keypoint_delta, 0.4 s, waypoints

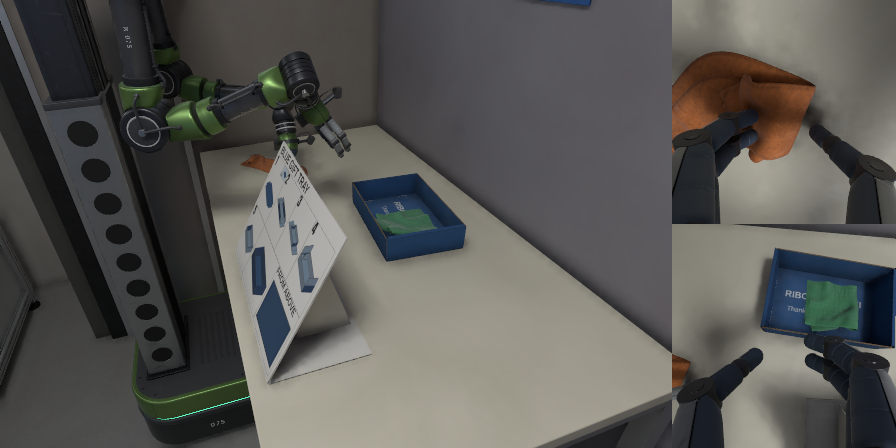R -12 423 1045, 47 87 15, 45 -9 -89, 42, tips 0 -30 145, 12 29 147, -12 29 146. L -168 600 1254, -5 98 17, 28 18 -94, 53, tips 0 35 145, 12 -34 147, -12 -35 147. Base. Camera 625, -2 53 85, 100 4 0

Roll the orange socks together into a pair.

R500500500498501504502500496t500500500i500500500m500501500 L499502501498497508504502488t500492500i500509499m500509499 B500500500
